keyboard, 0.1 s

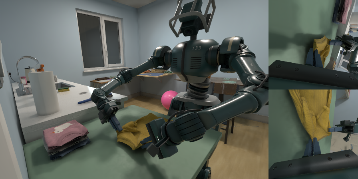R -84 305 531, 54 63 -56, 55 -77 -32, 4. L 22 307 424, -54 63 56, -31 -77 56, 4. Base. Camera 1182, -1 23 97, 100 5 0

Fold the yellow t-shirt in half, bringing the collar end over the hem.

R> a1 f1 s2 i1 e1 l1 x4 L> a2 f2 s1 i1 q1 l1 x4
